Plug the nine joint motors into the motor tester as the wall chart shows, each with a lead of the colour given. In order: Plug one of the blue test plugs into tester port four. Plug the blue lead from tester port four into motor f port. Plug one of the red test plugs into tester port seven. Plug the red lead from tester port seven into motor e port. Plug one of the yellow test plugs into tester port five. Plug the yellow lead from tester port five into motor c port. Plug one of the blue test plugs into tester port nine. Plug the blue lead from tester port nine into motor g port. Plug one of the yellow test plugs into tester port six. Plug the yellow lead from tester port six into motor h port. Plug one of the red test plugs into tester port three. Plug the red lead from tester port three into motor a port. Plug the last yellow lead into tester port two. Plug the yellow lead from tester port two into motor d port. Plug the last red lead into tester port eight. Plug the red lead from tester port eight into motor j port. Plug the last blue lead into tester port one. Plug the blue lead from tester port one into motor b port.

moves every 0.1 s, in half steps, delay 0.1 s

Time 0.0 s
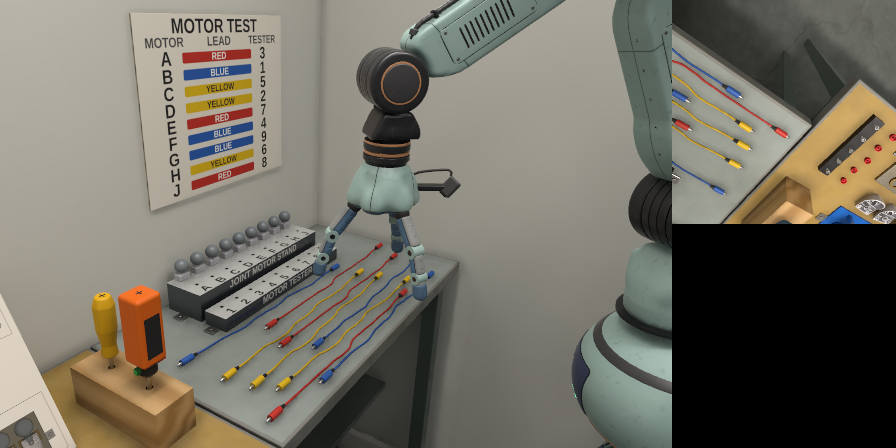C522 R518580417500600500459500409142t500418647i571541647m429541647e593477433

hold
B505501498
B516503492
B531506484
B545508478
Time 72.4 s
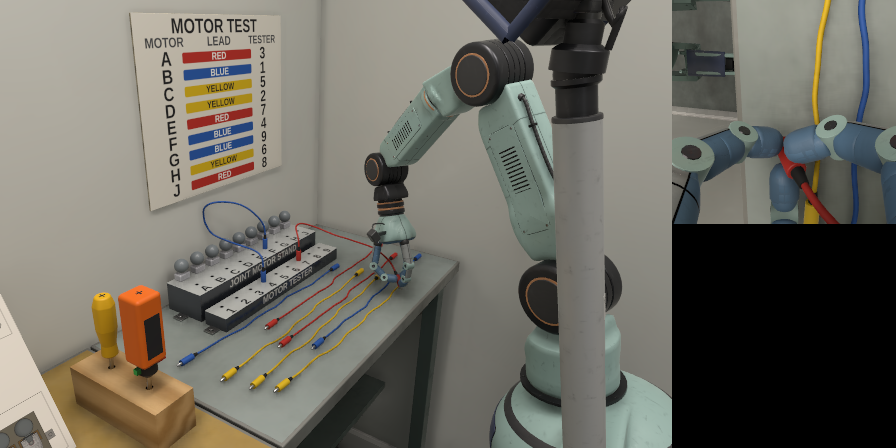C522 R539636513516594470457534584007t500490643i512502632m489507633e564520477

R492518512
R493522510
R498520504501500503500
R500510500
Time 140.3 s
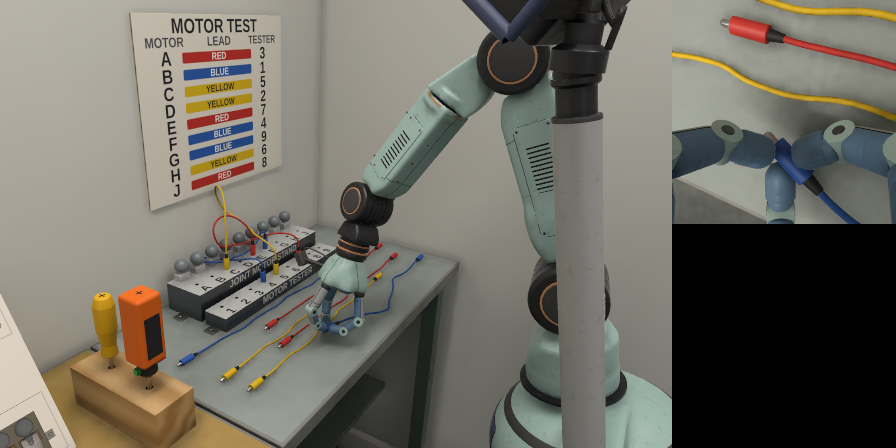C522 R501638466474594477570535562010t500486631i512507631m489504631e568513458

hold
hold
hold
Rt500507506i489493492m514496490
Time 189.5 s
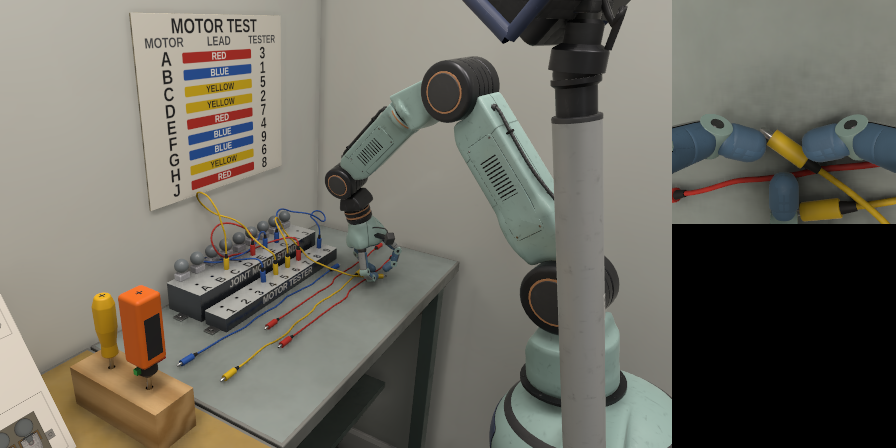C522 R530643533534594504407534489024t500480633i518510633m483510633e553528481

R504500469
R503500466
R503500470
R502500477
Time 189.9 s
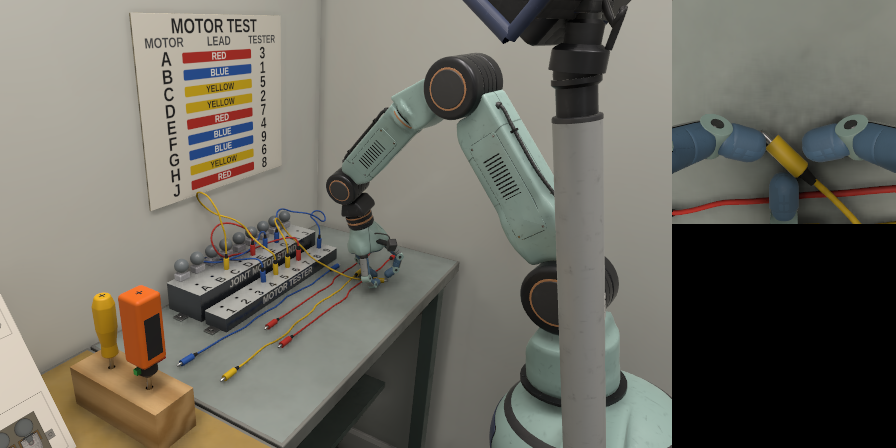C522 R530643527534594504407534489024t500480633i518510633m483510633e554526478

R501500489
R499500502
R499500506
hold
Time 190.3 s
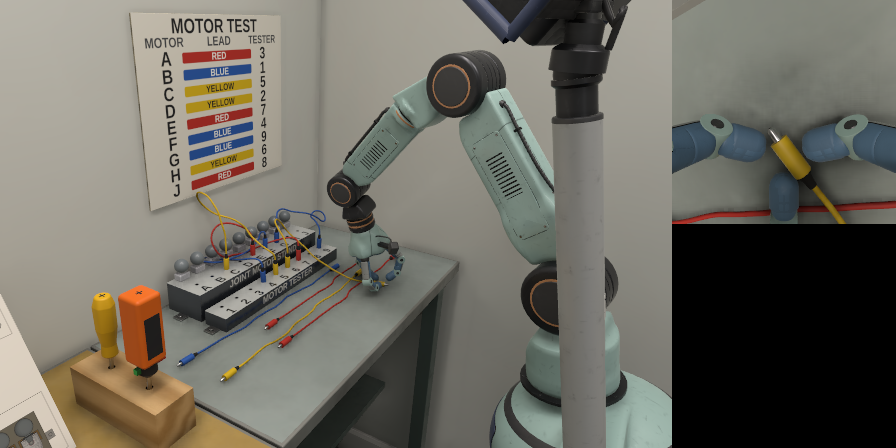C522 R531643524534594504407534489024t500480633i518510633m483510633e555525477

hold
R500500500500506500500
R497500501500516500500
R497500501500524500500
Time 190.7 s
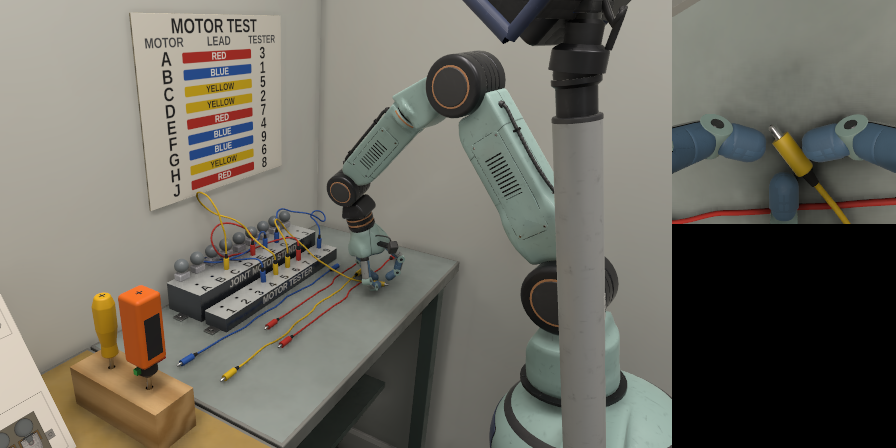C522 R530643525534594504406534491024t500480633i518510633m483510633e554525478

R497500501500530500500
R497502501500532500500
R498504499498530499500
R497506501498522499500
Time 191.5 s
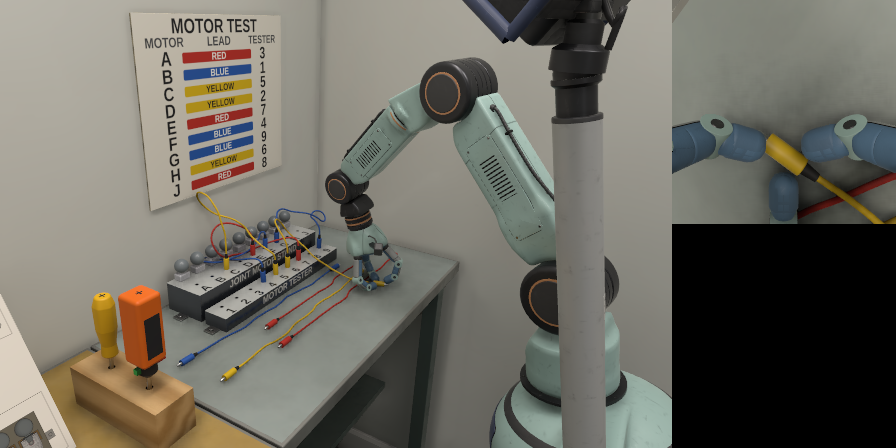C522 R529645524533594492408534521024t500480633i517510632m483510632e553528482

hold
hold
R501500498
R501498498i500501501m500501501
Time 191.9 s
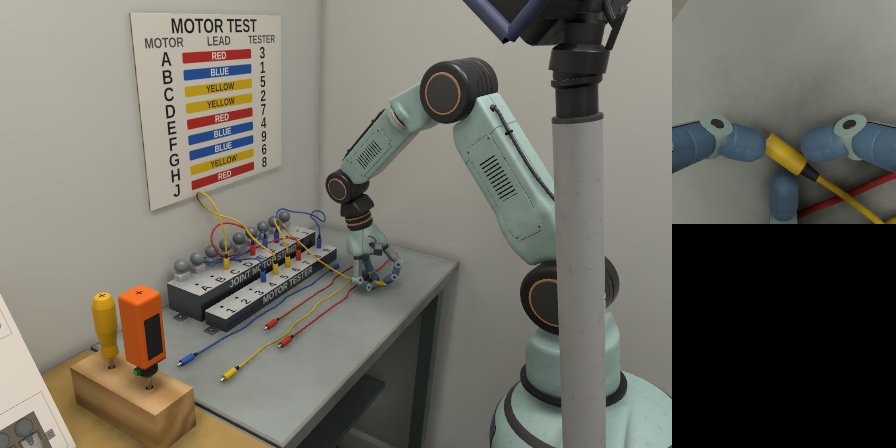C522 R529645524533594492408534522024t500480633i517510632m483509632e553528482

R501500498
R500502500
R500504500
Ri500500499
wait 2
Rt500505500i496498500m504498500
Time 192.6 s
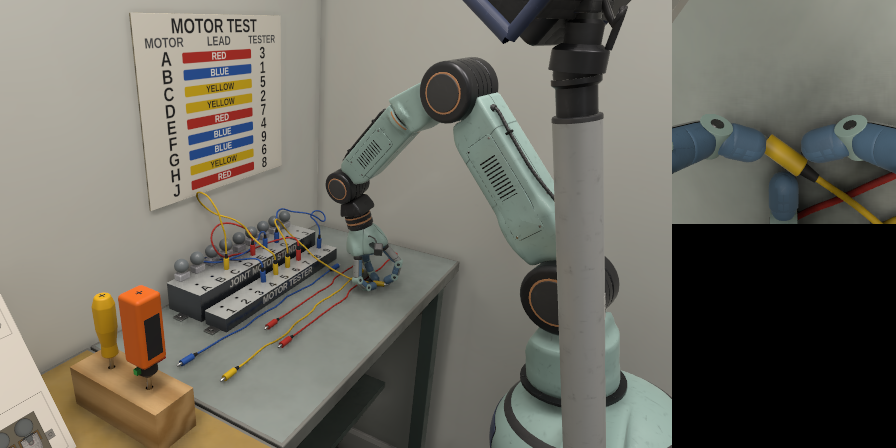C522 R529645524533594492408534522024t500480633i517510632m483509632e553528481

hold
Rt500499500m504498501
Rt500497500i496498500m504498500
Ri496498500m504498500
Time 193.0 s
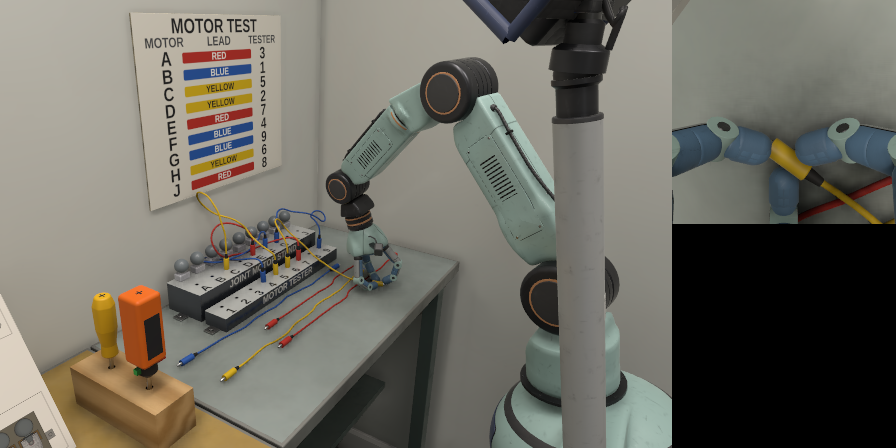C522 R530645524533594492408534522016t500482632i514508632m487507633e553528481

Rt500500501i501500500m501500500
Rt500506497i494497495m507497495
Rt500512493i486493489m514493488
Rt500515490i481490484m518490483
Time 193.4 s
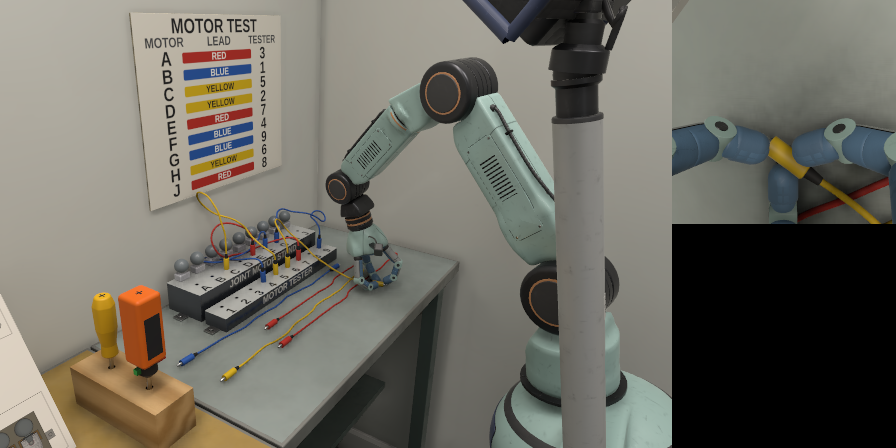C522 R530645524533594492408534521013t500483631i512506631m489506632e553528482

Rt500512492i482490485m518490484
Rt500511493i483491486m518491485
hold
hold
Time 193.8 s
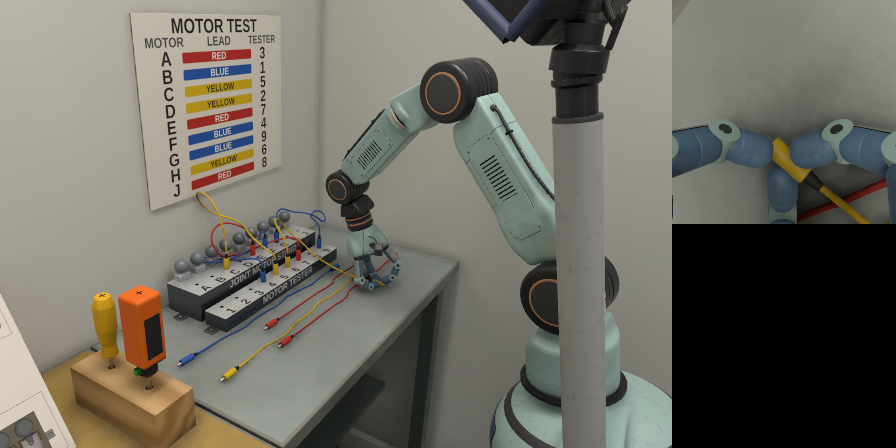C522 R530645524533594492409534521011t500484631i512506631m490505631e553528482

hold
R500496500
R500486500
R500470500
R500454500
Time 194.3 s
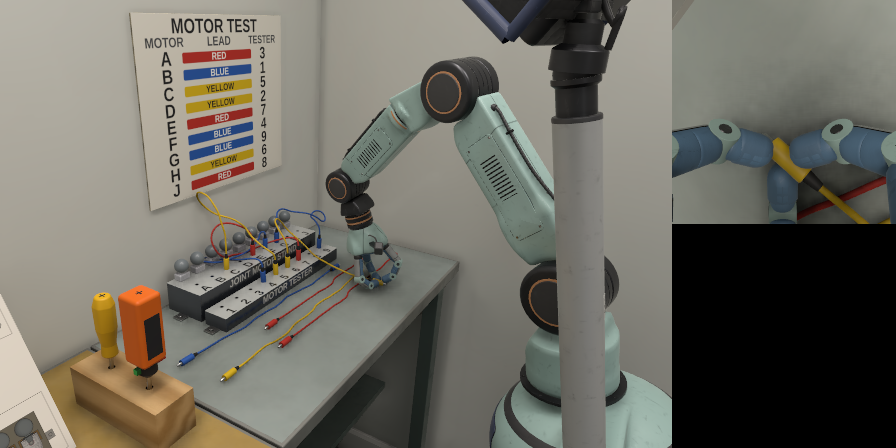C522 R530644524533594492409534521011t500484631i512506631m490505631e553527481

R500456500
hold
R500496500
hold
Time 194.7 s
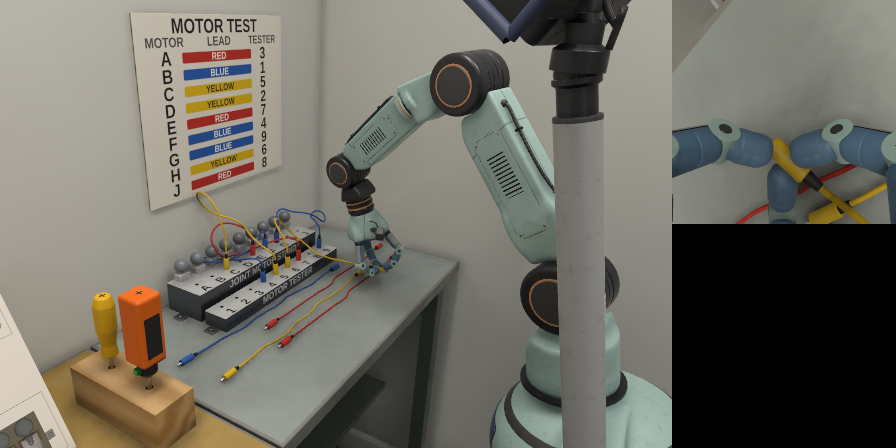C522 R530636524533594492408534521011t500484631i512506631m490505631e556524478

hold
Rt500507506i488495492m512495491
hold
hold
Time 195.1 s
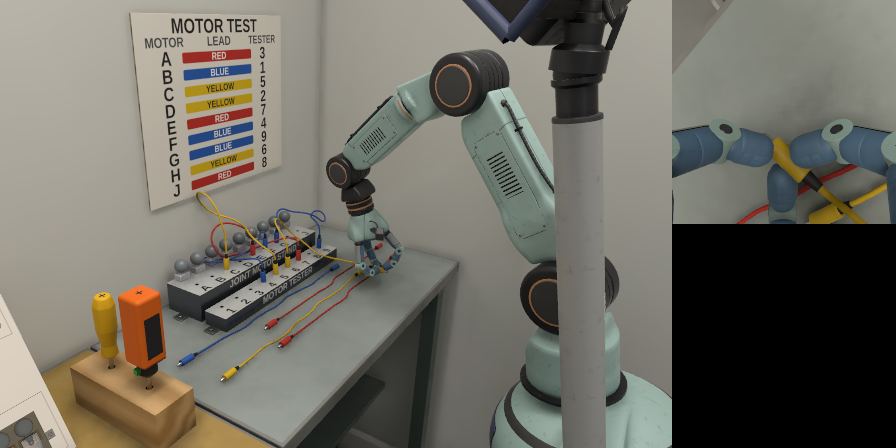C522 R530636524533594492408534521010t500485633i512506631m489505632e556524478

Rt500505501
Rt500505501
Rt500506501
hold
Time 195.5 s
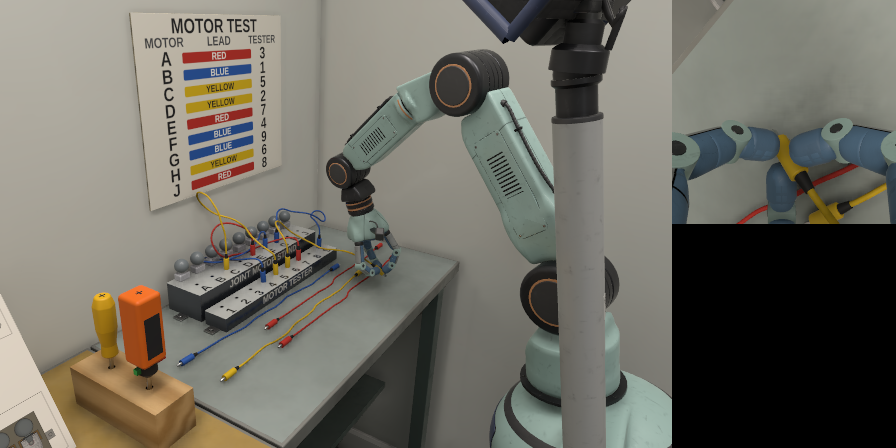C522 R530636524533594492408534521008t500488639i512505632m489505632e556525478

hold
hold
hold
R488484507502502505500
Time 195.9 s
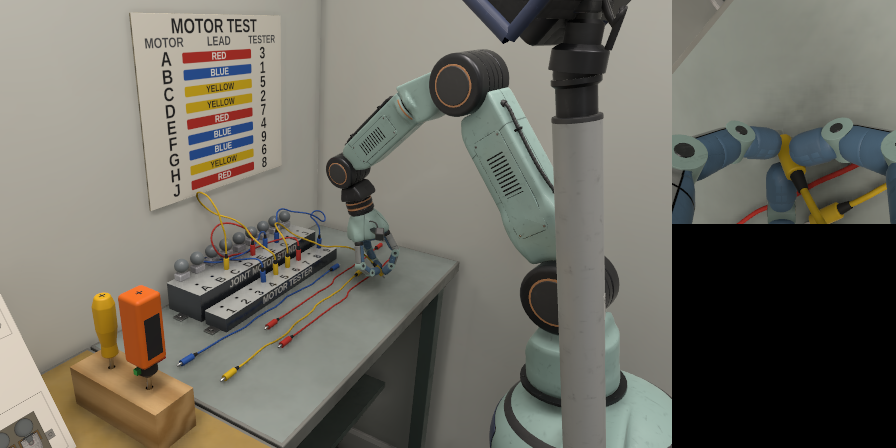C522 R530636524533594492408534521008t500489641i512505632m489505632e556525478

R474466517503506512500
R459446525507508519500
R447432532508510524500
R438428537509512527500
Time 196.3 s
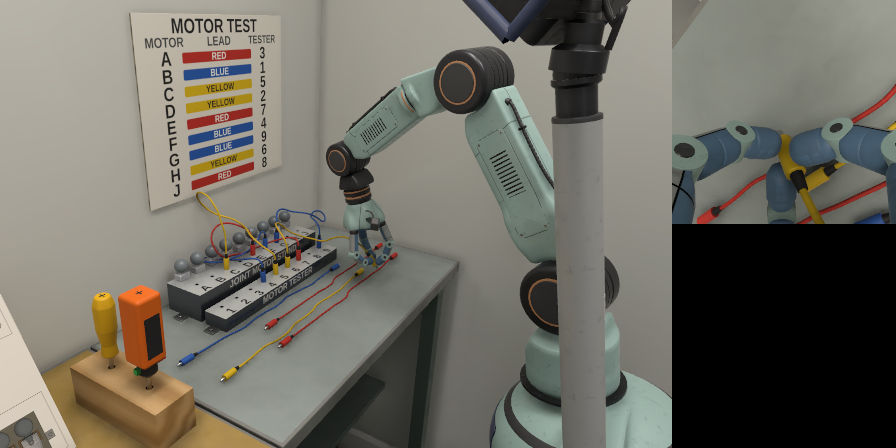C522 R522627528523597494407523527008t500489641i512505632m489505632e559522476

R435432540509514527500
R431438542509514527500
R429446542511512528500
R423450545513512528500
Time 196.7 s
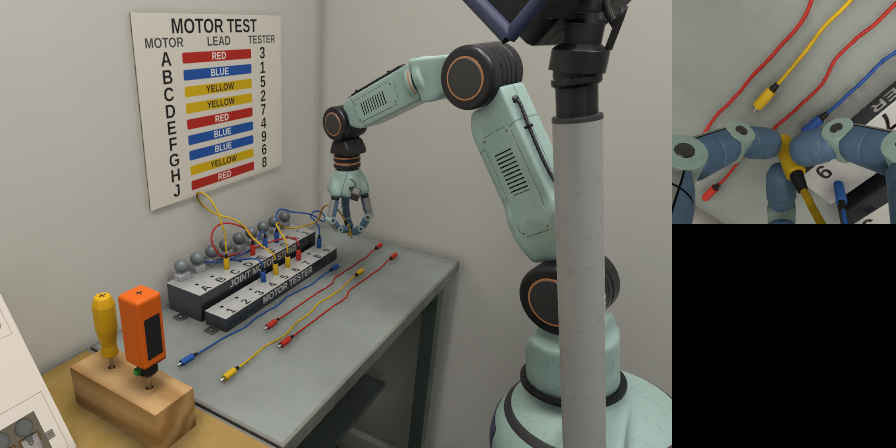C522 R509615536505600499407506536008t500489641i512505632m489505632e560521476

R422454547513512528500
R420460546514512527500
R420468546514512527500
R421492544515512525500
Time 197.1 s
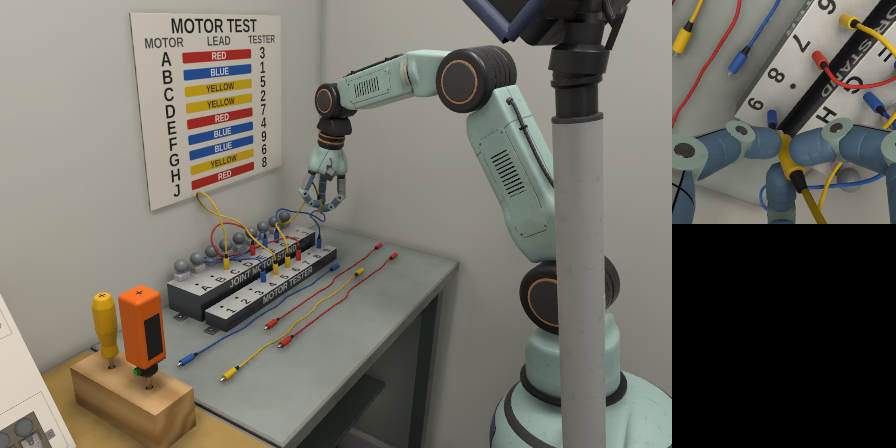C522 R492604546486599508412484544008t500489641i512505632m489505632e558523478

R430518540512510521500
R450536530508508515500
R471546519506504510500
R485552508
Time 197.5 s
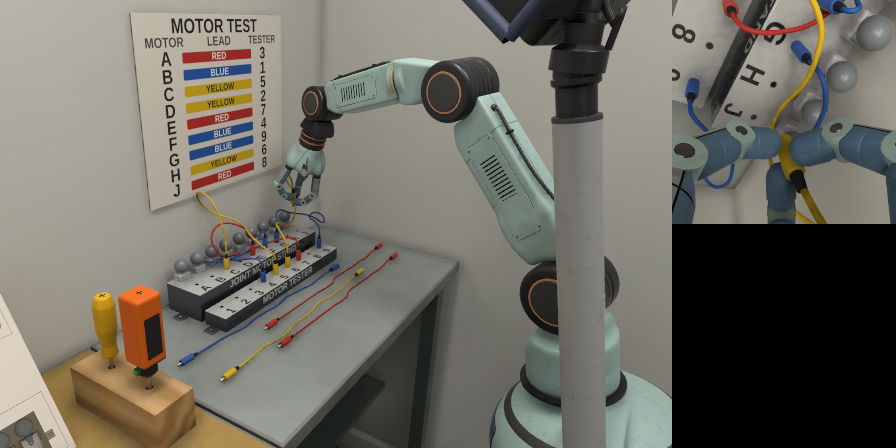C522 R477606555472595518419467548008t500489641i512505632m489505632e553528482

R491550505
R495546502
R496536503
R499520502
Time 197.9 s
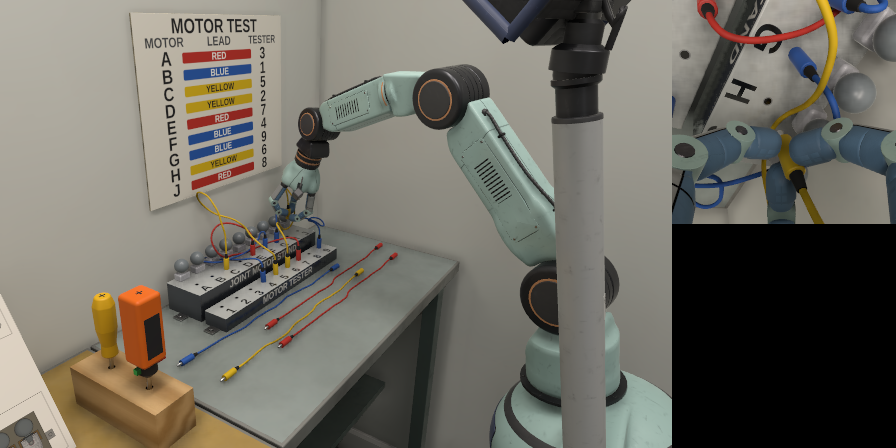C522 R474617556471594519420465548008t500489641i512505632m489505632e550532484

R500508500
hold
hold
hold
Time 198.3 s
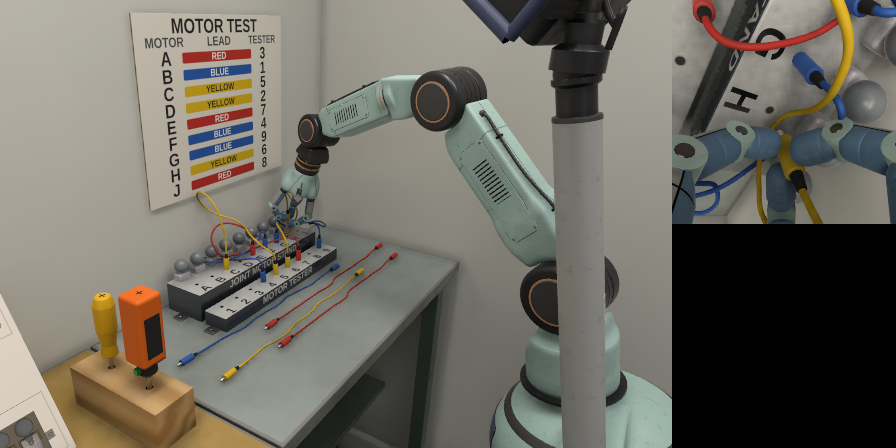C522 R474619556470594519420465548008t500489641i512505632m489505632e550532485

R500514500
R500526500499502497500
R500528500
R498522499
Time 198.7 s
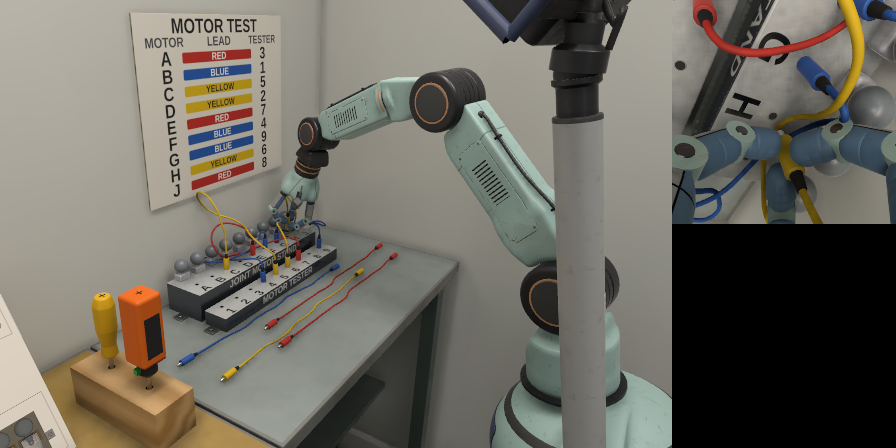C522 R474622556471594519420466549008t500490641i512506632m489505632e549534486

hold
R501506498
R501504498
hold
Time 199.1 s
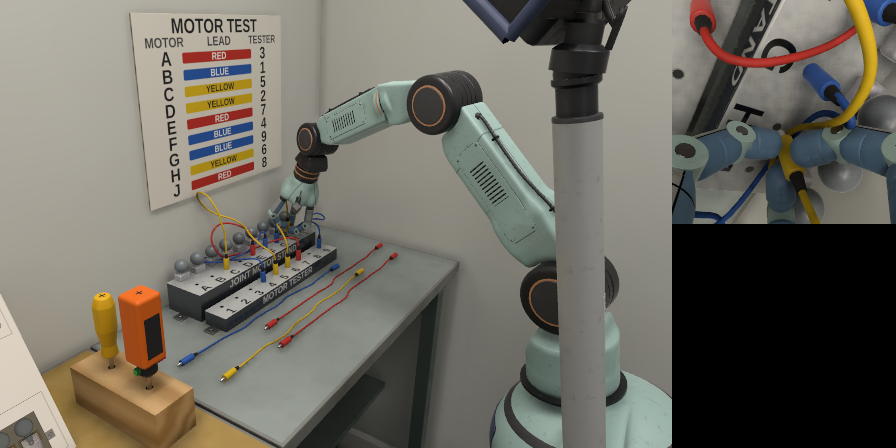C522 R474624556471594519420466550008t500490641i512506632m488505632e548534486

R501504498501498498500
R501508498
R500510496
R500512496
R501510498
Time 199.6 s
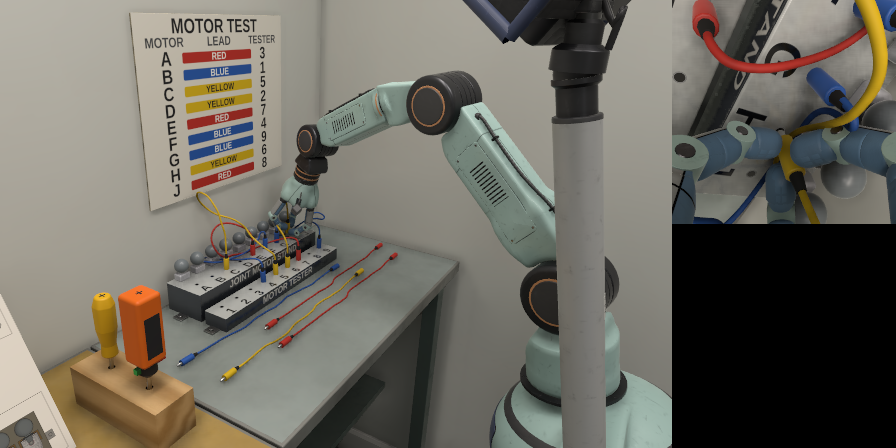C522 R474625556472594519420466549008t500490641i512506632m488505632e548534486

R501510498
R499512497
R499514497
R499516497499500497500
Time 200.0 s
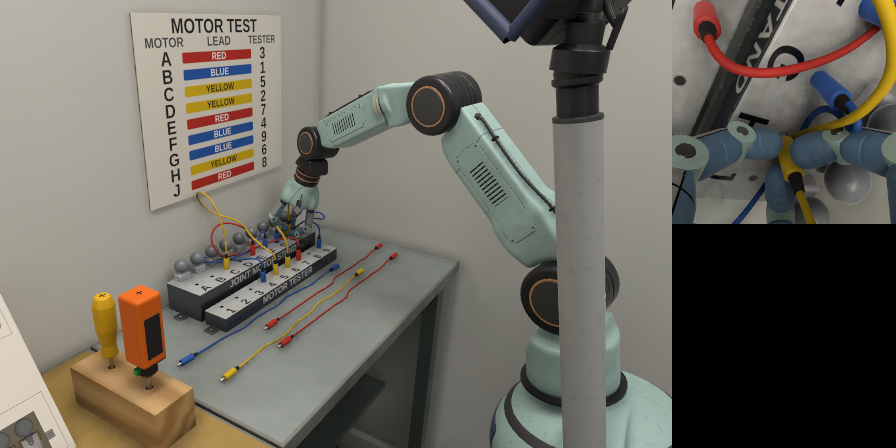C522 R474626556471594519420466549008t500490641i511506631m488504632e548534487

R499516497
R498518499500498496500
hold
R499516497499500497500
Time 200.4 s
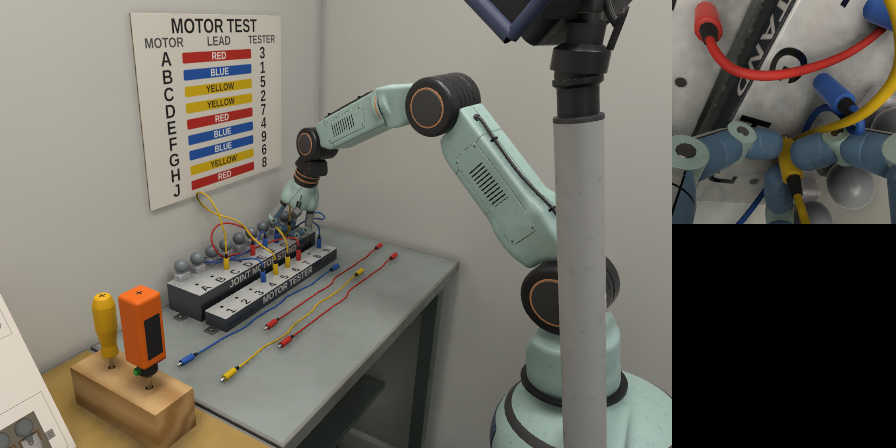C522 R474627556473594519419467549008t500490641i511507630m487504632e548535487

hold
hold
R496512500495498491500t500498492i501500502m502503501
R493510501492498485500t500489491i505502503m497506501
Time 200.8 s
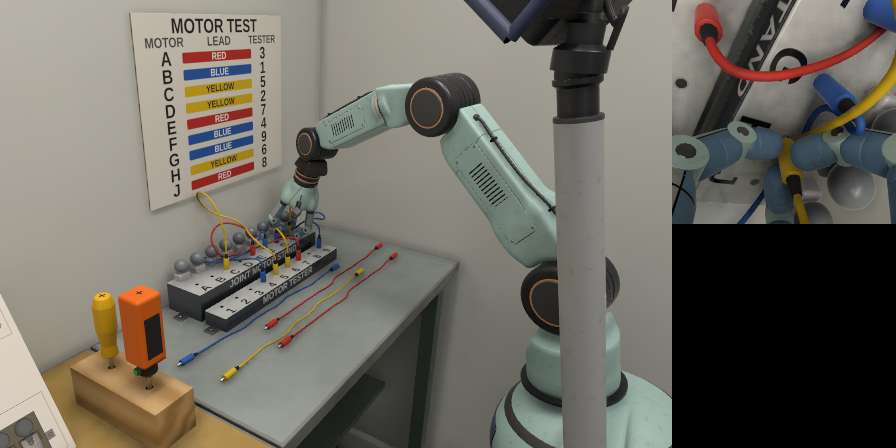C522 R474627556473595518419468550008t500490641i511507630m487504632e547535487

R489504504487498481500t500489489i506502503m497507501
R491496505485498480500t500494497i506502502m497505501
R494496504491498482500t500500501m499501501
R495496502494498488500m500499500
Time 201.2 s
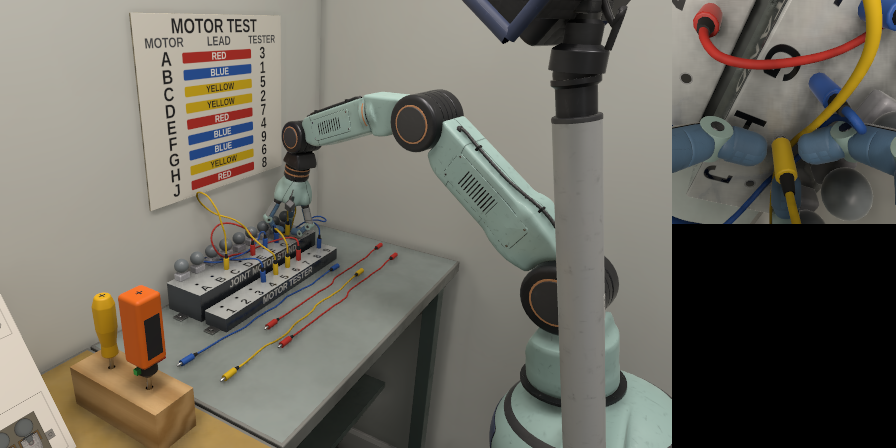C522 R473627557487599508415485551021t500481631i516510633m485510633e541545492

Ri502500501m500499500
hold
Rt500501500i501501501
hold
Rt500505500i496498500m505497500
R500500500i495498500
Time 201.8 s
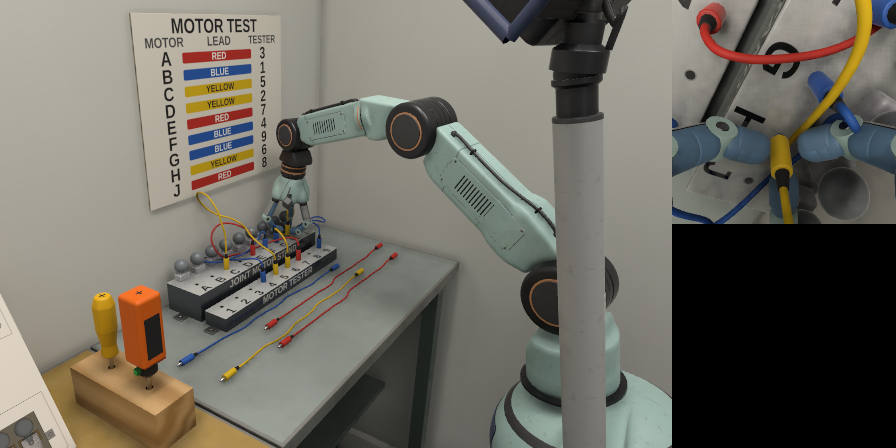C522 R473627557489599506415488551019t500483632i516508633m485509633e540547493

Rt500504501i495498500m505497500
Rt500498500i495498499m505497499
Ri495497500m500500499
Ri497499499
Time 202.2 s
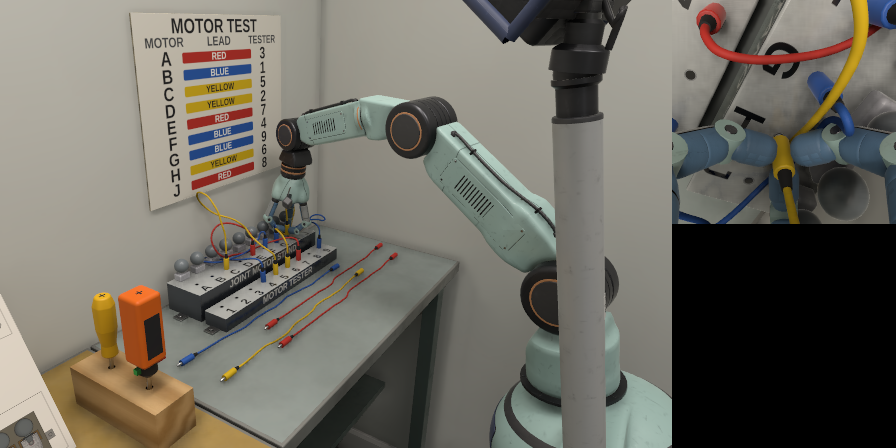C522 R473627557489599507415488551010t500486633i511506633m489506633e540547493

Rt500508496i492496493m509495493
Rt500513492i487492487m516491488
Rt500511493i488493489
Rt500512492i487492488m515491488
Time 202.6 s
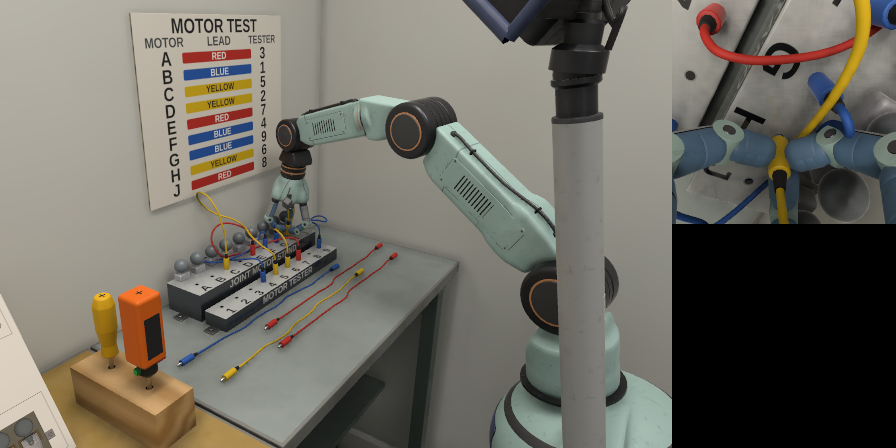C522 R473627557490599507415488551007t500486632i508505631m491505632e540547493

hold
Ri486492488
hold
R500502500
R500506500
R500510500
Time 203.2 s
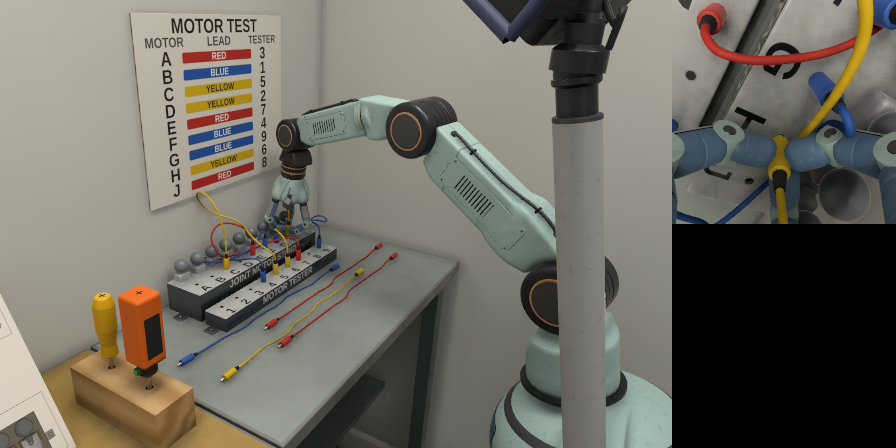C522 R473627557489599507415487551006t500486632i508505631m491506632e540547493

R500514500t500514491i484491486m517490485
R500518500t500515490i483490484m519489483
R500520500t500517489i481489482m521488481
R500522500
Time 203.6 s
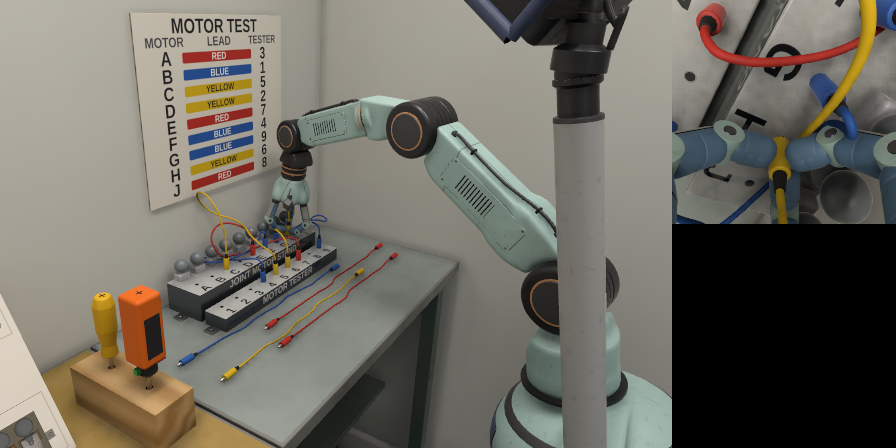C522 R473627557489599507415487551006t500487632i508505631m491506632e540547493

R499526502
hold
hold
R500518500
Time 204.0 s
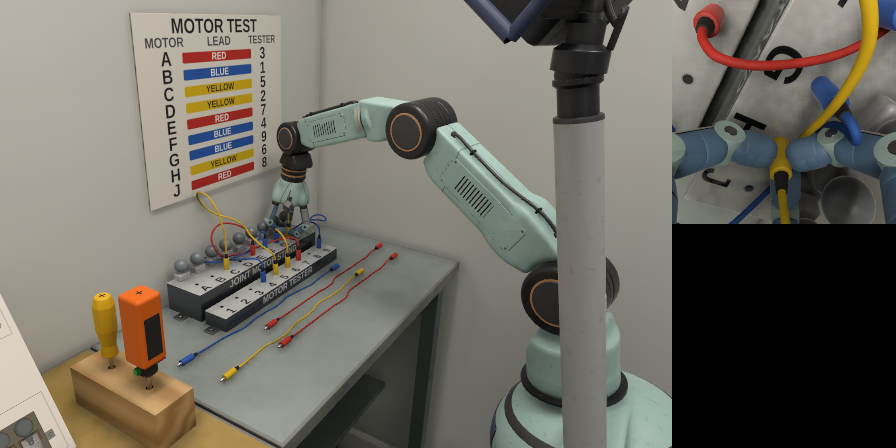C522 R473628557489599507415487551007t500487632i508505631m491506632e540547493

hold
Rm520487481
R500512500t500511492i487492488m514491487
R500506500t500501498i499499497m502498497
R500500500t500494501i508504501m493503501
R500490500t500493501i510505501m491504501
R501474498t500493502i510505502m490505502
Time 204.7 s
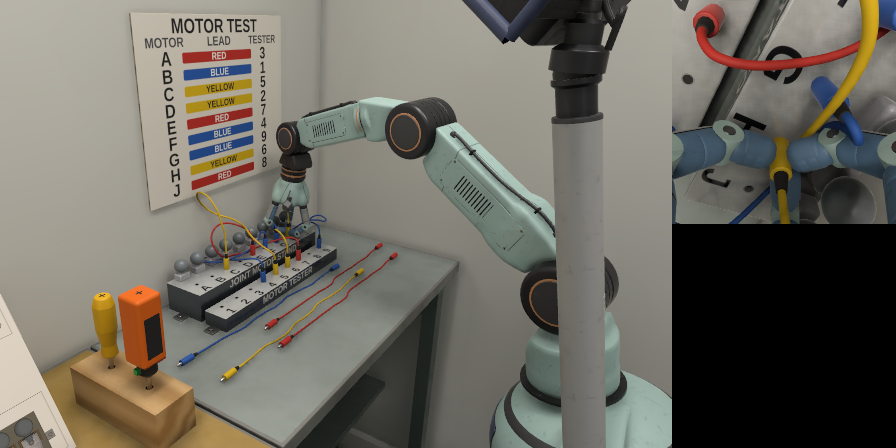C522 R473629557490599507415488551009t500485631i510506631m490506631e540547493

R504462495500498500500t500497501i507504502m495503501
R512454493499492497500t500499500i505502501m499501500
R519450489498484495500t500501500i503501501m501499500
R527450484497474492500i499499500
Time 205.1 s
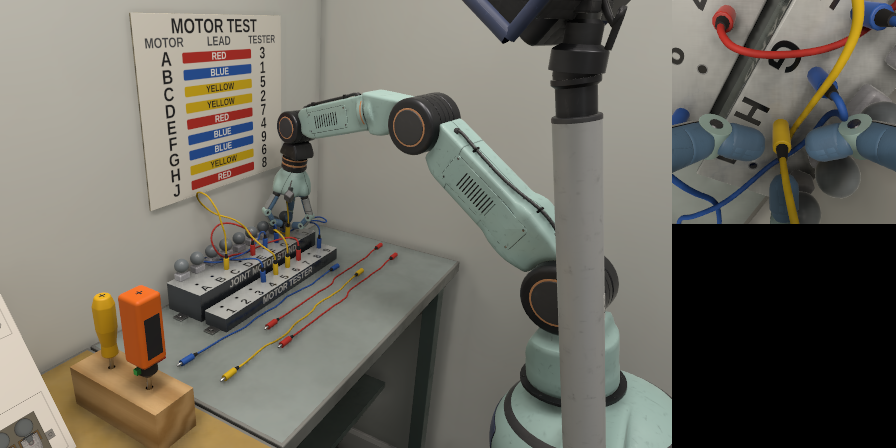C522 R474621556490599506413488549027t500479633i520512633m482511633e542544492

R535456477494466488500t500501500i497498500
R544466472494464488500
R550480469496464489500
R557490469497462488500
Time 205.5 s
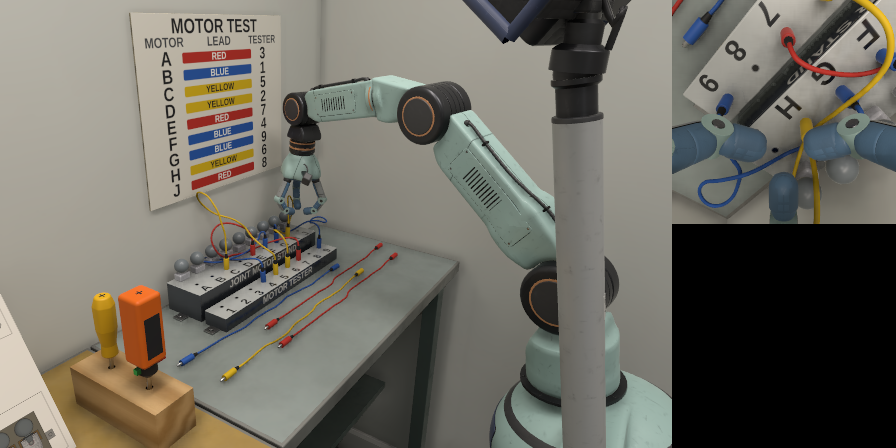C522 R483611550497600502403496524024t500480633i518510633m483510633e547536487

R559498473497464488500
R562506485497464488500
R563510497500464487500
R563514508502464487500
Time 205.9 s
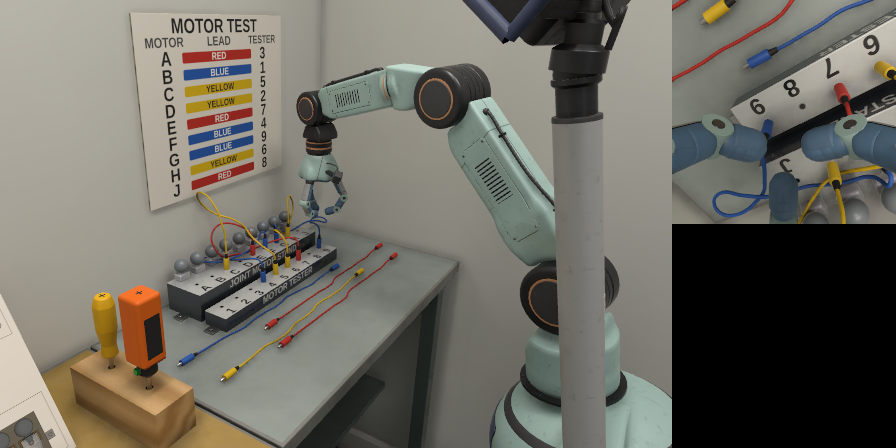C522 R495611546504600500400504499024t500480633i518510633m483510633e552530484

R562518514502464487500
R564520519502464487500
R563522521502464487500
R563520521504464487500
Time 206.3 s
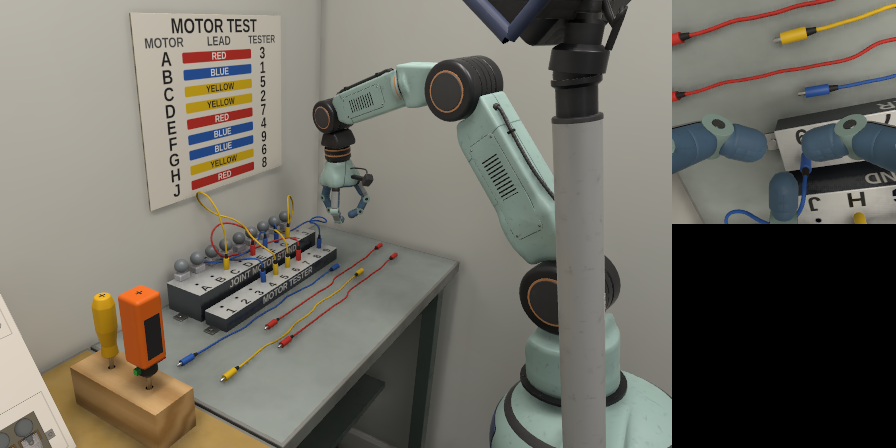C522 R509615549512599504405513472024t500480633i518510633m483510633e556527483

R566520520506464487500
R564520519507464490500
R561520520507464490500
R558528517507464490500
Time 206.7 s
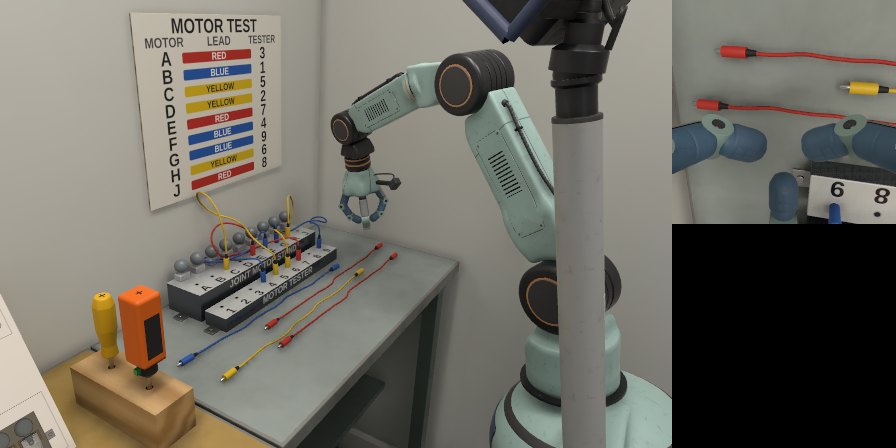C522 R523619554518598512417522448024t500480633i518510633m483510633e560524482

R552536516507464490500
R543544512509466491500
R533548509508470493500
R522540506507476495500
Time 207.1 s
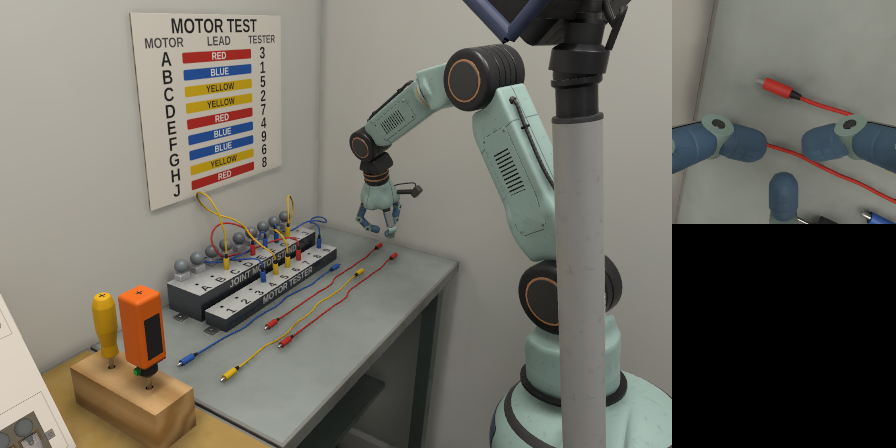C522 R535627558521595522436530429024t500480633i518510633m483510633e563522481

R513528504506484496500
R506514501503492499500
hold
hold
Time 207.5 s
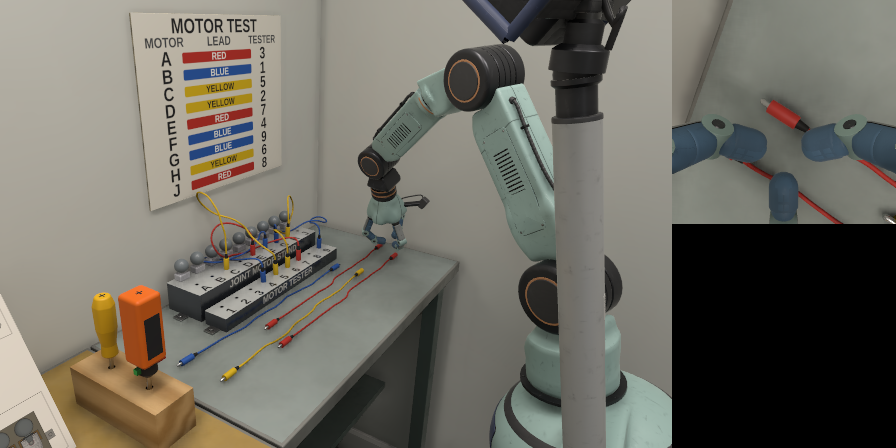C522 R539633559520594528447535423024t500480633i518510633m483510633e563523481

R509520509500496500500
R516540518500494500500
R516544518500494500500
R510536511
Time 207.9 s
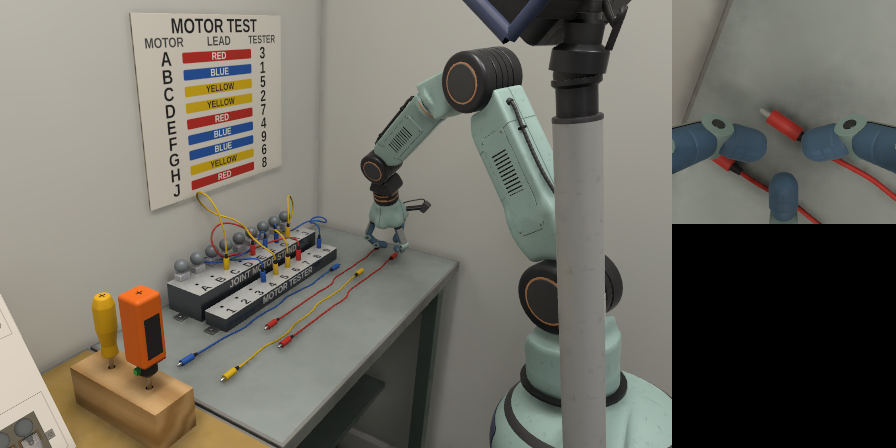C522 R541639561519594529449534421024t500480633i518510633m483510633e562525485

R505530504500498500500
R502526501
R502514501
hold
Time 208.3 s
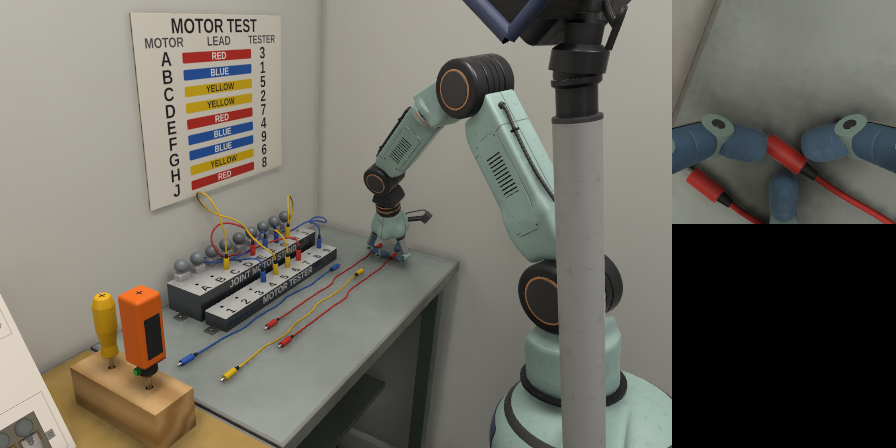C522 R542645562518594529450534420024t500480633i517510633m483510632e560527487

R500502500
hold
Rt500504500i496498500m504498500
Rt500499500
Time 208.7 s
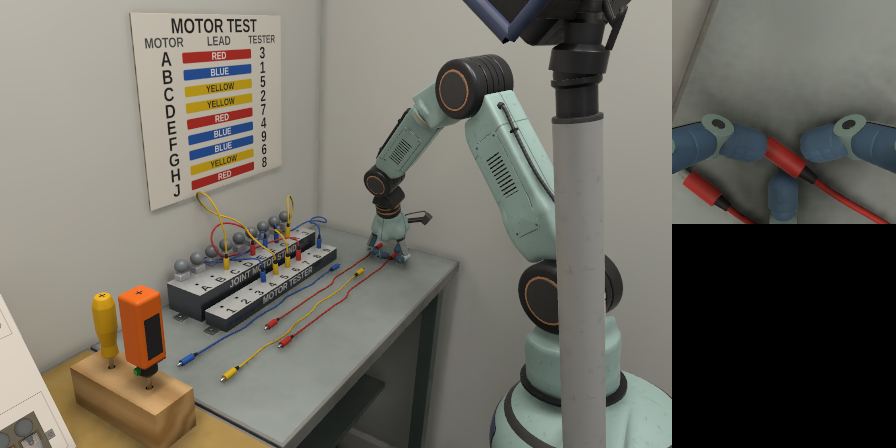C522 R542645562518594529450534420023t500480633i517509633m483509632e560527487

Rt500499500i495498500m504498500
Ri495498500m504498500
Ri496498500m504498500
Rt500501500i499500500m501500500
